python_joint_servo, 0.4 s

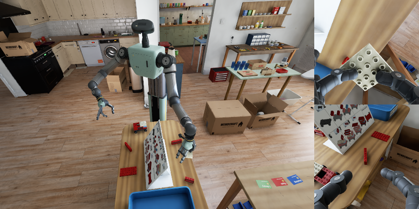R joints 28 47 -36 104 -54 0 134, 544 -94 1073, 27 78 -56, 95 -32 2, 47, tips 0 -33 144, 23 102 129, 0 31 146, -23 102 129. L joints 24 20 37 71 -5 -97 -63, 513 624 970, 6 7 -100, -89 45 -2, 25, tips 0 23 128, 23 -82 143, 0 -20 132, -23 -86 142. Torso joints 921. Base. Camera 1130 754 1883, -68 -41 -61, -50 86 -3
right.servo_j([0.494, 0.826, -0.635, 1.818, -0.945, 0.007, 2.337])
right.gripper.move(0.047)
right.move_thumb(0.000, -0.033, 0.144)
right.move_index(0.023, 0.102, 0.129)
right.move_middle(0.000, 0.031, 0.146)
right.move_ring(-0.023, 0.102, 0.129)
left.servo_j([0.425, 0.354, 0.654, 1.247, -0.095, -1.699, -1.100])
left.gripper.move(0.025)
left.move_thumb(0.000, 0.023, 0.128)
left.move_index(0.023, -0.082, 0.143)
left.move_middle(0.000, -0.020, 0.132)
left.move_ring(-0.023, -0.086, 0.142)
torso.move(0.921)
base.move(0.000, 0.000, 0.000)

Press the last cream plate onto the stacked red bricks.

right.servo_j([0.496, 0.825, -0.636, 1.815, -0.946, 0.007, 2.337])
right.move_index(0.023, 0.103, 0.130)
right.move_ring(-0.023, 0.103, 0.130)
left.servo_j([0.076, 0.169, 0.605, 1.779, -0.075, -1.709, -1.006])
left.gripper.move(0.010)
left.move_thumb(0.000, 0.019, 0.127)
left.move_middle(0.000, -0.015, 0.129)
left.move_ring(-0.023, -0.091, 0.138)
